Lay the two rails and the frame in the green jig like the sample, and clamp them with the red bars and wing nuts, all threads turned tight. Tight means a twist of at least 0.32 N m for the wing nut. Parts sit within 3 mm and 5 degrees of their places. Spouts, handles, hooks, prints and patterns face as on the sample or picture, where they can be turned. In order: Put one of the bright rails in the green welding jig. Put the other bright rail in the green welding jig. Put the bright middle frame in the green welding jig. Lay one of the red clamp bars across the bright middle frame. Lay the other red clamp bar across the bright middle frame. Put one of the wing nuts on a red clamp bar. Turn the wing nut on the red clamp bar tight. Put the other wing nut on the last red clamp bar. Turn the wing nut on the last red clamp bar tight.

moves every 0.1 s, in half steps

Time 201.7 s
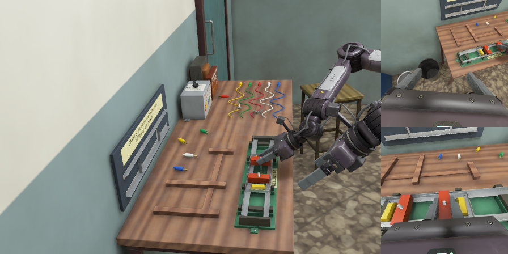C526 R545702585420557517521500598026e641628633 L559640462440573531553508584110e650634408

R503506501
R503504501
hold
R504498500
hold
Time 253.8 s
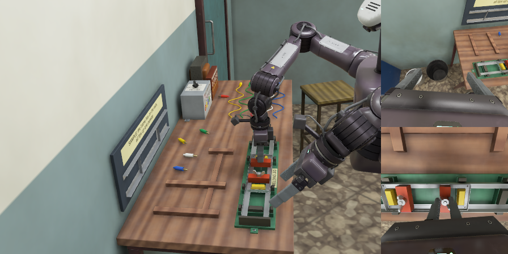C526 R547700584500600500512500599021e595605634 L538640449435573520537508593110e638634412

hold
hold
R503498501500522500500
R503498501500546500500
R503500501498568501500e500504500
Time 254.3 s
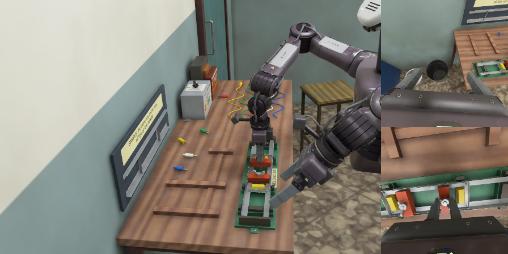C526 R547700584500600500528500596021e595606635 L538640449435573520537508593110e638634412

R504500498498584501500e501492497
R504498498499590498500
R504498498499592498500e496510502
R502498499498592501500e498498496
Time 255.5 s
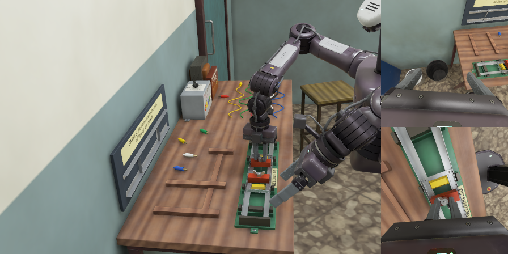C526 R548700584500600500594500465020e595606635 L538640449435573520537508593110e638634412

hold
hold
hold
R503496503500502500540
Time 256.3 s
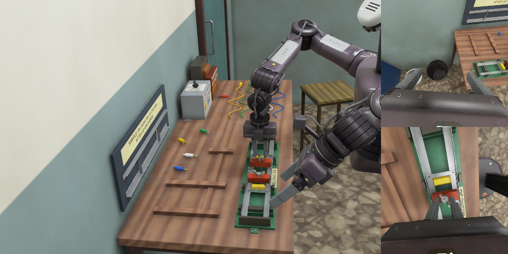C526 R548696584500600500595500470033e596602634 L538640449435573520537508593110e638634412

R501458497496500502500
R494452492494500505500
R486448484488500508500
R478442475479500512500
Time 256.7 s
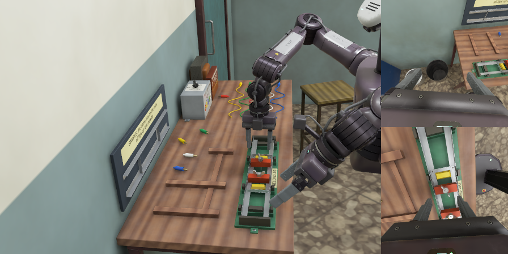C526 R546687583497600496595502470060e600598636 L538640449435573520537508593110e638634412

R472440467474500516500
R469444466472500517500
R472450467475500513500
R481464478483500510500
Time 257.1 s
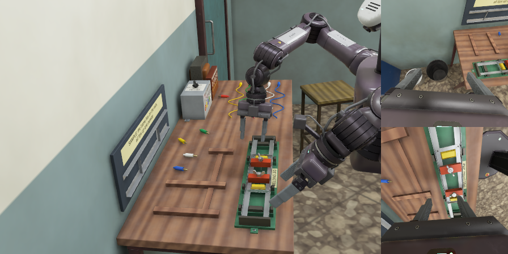C526 R539674575485596476595506469060e605599640 L538640449435573520537508593110e638634412

R490480487488500508500
R497490493
hold
hold
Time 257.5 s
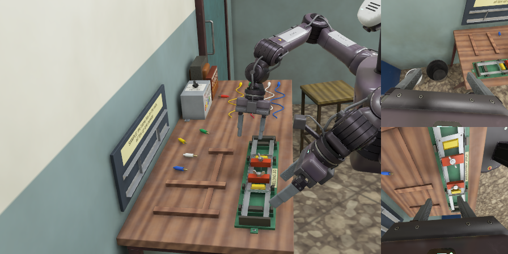C526 R537671573482594471595508468060e606600642 L538640449435573520537508593110e638634412

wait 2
R503500503
R506500504
hold
R503498503
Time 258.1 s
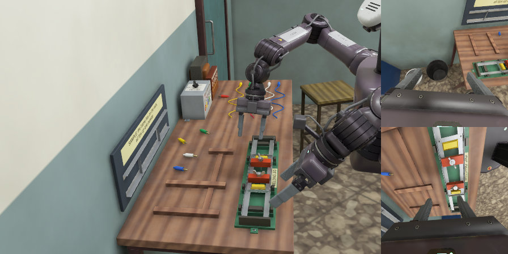C526 R538671573482594471595508468060e607600642 L538640449435573520537508593110e638634412

hold
hold
hold
hold
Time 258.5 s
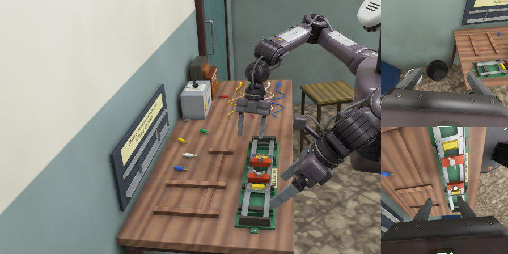C526 R537671573482594471595508468060e607600642 L538640449435573520537508593110e638634412

hold
hold
hold
hold
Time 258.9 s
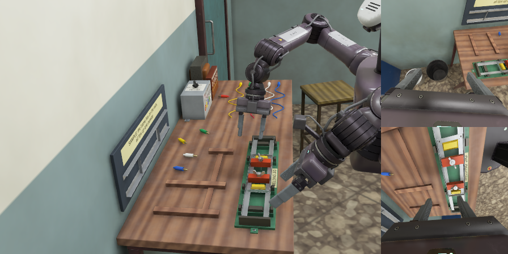C526 R537671573482594471595508468060e607600642 L538640449435573520537508593110e638634412

done
